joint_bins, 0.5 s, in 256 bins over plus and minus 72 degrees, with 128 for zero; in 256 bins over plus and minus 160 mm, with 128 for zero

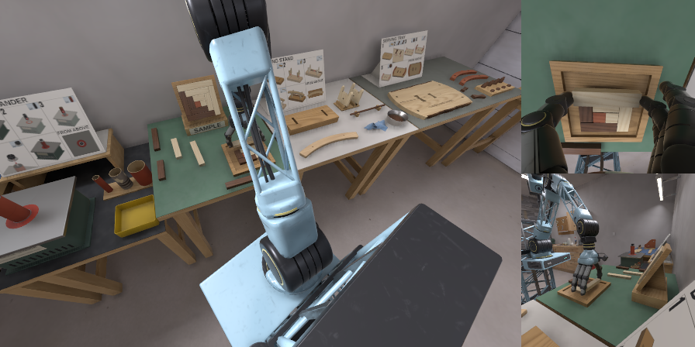R joints 7 31 -19 109 11 42 74, 634 -241 64, -1 -3 -100, -28 -96 3, 114, tips 0 -71 176, 30 95 176, 0 66 178, -30 95 176. Torso joints 454. Base. Camera -1 157 748, 48 -38 -79, -62 -78 0

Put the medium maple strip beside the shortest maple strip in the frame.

128 130 129 130 129 124 127 166 128 128 128 128 128 128 128 128 128 128 128 128 128 128 128 128
